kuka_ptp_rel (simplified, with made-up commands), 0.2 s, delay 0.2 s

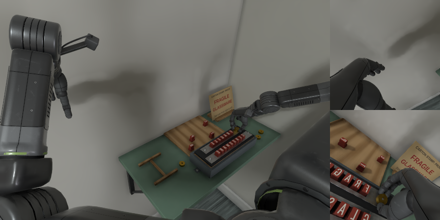R joints 51 80 -80 110 39 -39 58, 418 -402 78, 0 0 -100, 100 -5 0, 17, tips 14 30 124, 24 60 125, 6 62 125, -10 40 64, -21 39 57. L joints 75 39 -34 91 51 -104 27, 556 287 414, 0 0 -100, -100 0 0, 96, tips 15 12 123, 21 -106 124, 4 -106 125, -13 -107 122, -28 -104 102. Torso joints 351. Base. Camera 18 349 704, 66 -51 -56, -61 -79 0

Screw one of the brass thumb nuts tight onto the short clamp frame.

R: PTP_REL {A1 -0.70, A2 -1.91, A3 1.37, A4 1.08, A5 -2.17, A6 -8.44, A7 9.80}
R: GRIP(1.1)
R: SET_thumb({thumb_x 1.6, thumb_y 5.3, thumb_z -2.4})
R: SET_index({index_x -0.1, index_y -2.0, index_z -0.5})
R: SET_middle({middle_x -0.3, middle_y -4.0, middle_z -1.7})
R: SET_ring({ring_x 0.0, ring_y -0.1, ring_z -1.4})
